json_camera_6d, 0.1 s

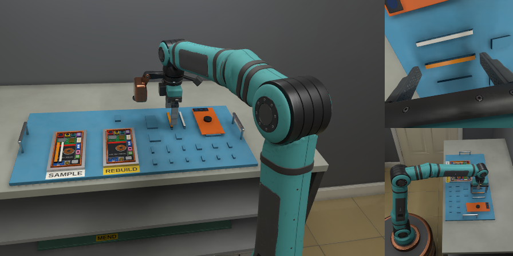R -75 -53 1259, -8 83 56, 21 56 -80, 103. Camera 710, 8 -83 -55
{"arm": {"position": [-0.075, -0.053, 1.259], "rotation": [0.974, -0.055, 0.221, 0.213, 0.559, -0.801], "gripper": 0.103}}

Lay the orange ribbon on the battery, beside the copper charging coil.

{"arm": {"position": [-0.075, -0.044, 1.264], "rotation": [0.974, -0.055, 0.221, 0.213, 0.559, -0.801], "gripper": 0.103}}
